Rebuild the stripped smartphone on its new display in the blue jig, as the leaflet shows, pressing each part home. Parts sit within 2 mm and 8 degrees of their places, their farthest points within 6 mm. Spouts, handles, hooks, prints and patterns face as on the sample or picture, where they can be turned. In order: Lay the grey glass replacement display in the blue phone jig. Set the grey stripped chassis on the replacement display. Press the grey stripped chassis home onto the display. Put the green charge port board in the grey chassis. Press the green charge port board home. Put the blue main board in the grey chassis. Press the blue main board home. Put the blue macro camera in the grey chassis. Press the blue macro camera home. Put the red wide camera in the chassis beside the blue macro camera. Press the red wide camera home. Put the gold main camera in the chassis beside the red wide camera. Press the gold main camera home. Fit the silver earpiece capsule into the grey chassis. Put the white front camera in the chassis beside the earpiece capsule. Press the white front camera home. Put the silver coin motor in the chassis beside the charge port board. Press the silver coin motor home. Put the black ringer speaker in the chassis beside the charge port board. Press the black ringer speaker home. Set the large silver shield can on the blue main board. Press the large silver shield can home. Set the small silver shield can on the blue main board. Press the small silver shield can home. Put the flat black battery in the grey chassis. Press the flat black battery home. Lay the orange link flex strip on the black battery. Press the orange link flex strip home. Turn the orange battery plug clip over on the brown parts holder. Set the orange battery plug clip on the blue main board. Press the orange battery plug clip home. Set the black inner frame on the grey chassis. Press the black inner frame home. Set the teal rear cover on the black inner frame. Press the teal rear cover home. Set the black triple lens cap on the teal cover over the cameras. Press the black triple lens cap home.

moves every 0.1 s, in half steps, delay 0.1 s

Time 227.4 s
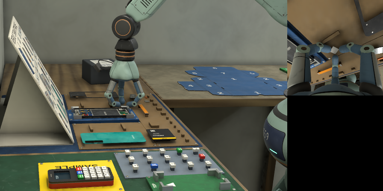C516 R490611610501600499577500564024t500480632i517510632m483510633e548486596

hold
hold
Rt500505500i496498500m504497500
hold
Rt500505500i496498500m504497500
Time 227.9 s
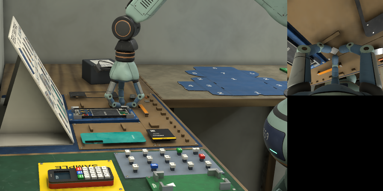C516 R490611610501600499577500564020t500483632i516509632m485509633e548486596

Rt500499500i500499500m501500500
Rt500501499i497498498m503499498
hold
hold
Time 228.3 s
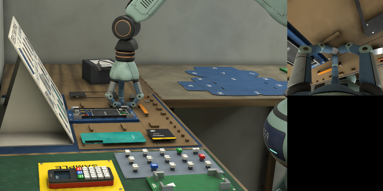C516 R490611610501600499577500564018t500484632i515508632m485508633e548486596

hold
R500492500
R500480500
R499470498500498500500
R498466497500492500500
R492474491500478500500
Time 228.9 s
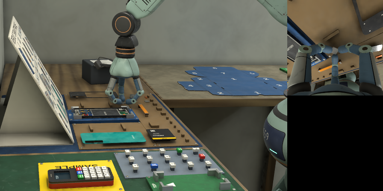C516 R489606610501600499576500565018t500484632i515508632m485508633e551483596

R485486484500460500500
R477496475500440500500
R472500468500424500500
R467500464498412501500
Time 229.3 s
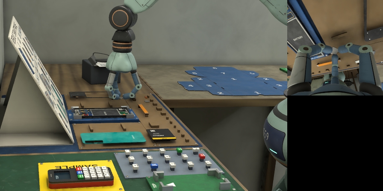C516 R486603607501600499554500584018t500484632i515508632m485508633e550484594

R465500461498404501500
R465500461499404503500
R465502461499402503500
R465500461498402501500
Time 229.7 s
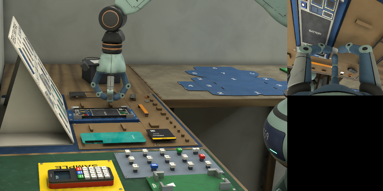C516 R478603598501600499478501598018t500484632i515508632m485508633e546489589

R465500461498402501500
R466500458499402503500
R465500461501404502500
R465500461501404502500
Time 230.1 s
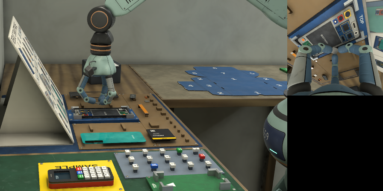C516 R471603590501600499423501564018t500484632i515508632m485508633e543492586

R467502464499408503500
R472500468498420501500
R478500474500434500500
R484500482501456502500
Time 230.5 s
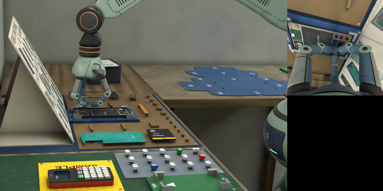C516 R463603581501600499400501496018t500484632i515508632m485508633e539499582

R490500488498472501500
R494500494498486501500
hold
hold
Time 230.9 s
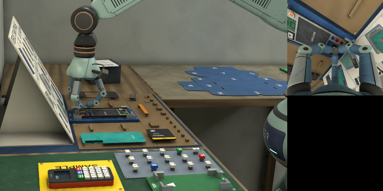C516 R461603579501600499403500477018t500484632i515508632m485508633e538500581

hold
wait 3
R503504501502506499500
R503510501503512498500
R503514501502510499500
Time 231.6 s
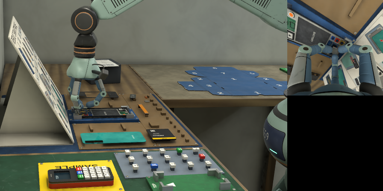C516 R462604579501600499402501480018t500484632i515508632m485508633e538501581

R501514502502506499500
R501510502502504499500
R500508500
hold
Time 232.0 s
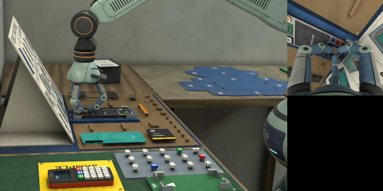C516 R462607579502600501401502485018t500484632i515508632m485508633e537502581

R500502500
hold
hold
Rt500501499i499500499m501500499
Rt500499500i499500500m500499500
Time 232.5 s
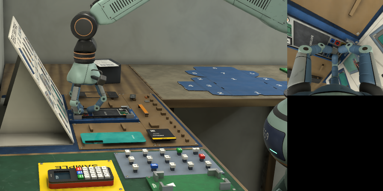C516 R462607579502600501401502485018t500484632i515508632m485508633e537502581

Rt500498500i502501500m498501500
Rt500497500i503501500m497502500
Ri502501500
hold
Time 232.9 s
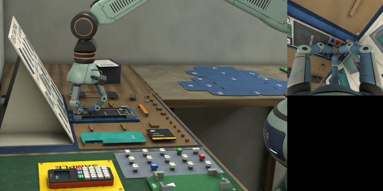C516 R462607579502600501401502485022t500481632i517509632m483509633e537502581

Rt500499500
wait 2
R500484500t500488501i510506500m490506500
R500468500t500484506i521512513m480512513
R504470495496498498500t500478513i521512514m480512514
